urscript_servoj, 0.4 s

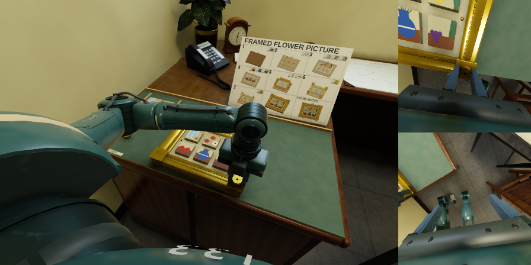R joints 116 50 -92 116 -67 98 -112, 373 -185 1047, 0 0 -100, 0 -100 0, 110. L joints 59 40 -71 113 68 -97 80, 398 147 817, 0 0 -100, 21 -98 0, 27. Torso joints 340. Base. Head 37 43. Camera 95 50 1273, 58 44 -68, 61 -80 0
servoj([2.0167, 0.8671, -1.6138, 2.0328, -1.1779, 1.7062, -1.9552]) # right
rq_move(0) # right
servoj([1.0350, 0.7050, -1.2342, 1.9781, 1.1884, -1.7009, 1.3896]) # left
rq_move(193) # left
set_torso([0.340])
set_base([0.000, 0.000, 0.0000])
set_head([0.6503, 0.7502])

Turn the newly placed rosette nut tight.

servoj([2.0177, 0.8676, -1.6132, 2.0327, -1.1769, 1.7071, -1.9554]) # right
servoj([1.1204, 0.7243, -1.3363, 1.9827, 1.2340, -1.6364, 0.5056]) # left
rq_move(255) # left
set_base([0.000, 0.000, -0.0001])
set_head([0.6477, 0.7503])
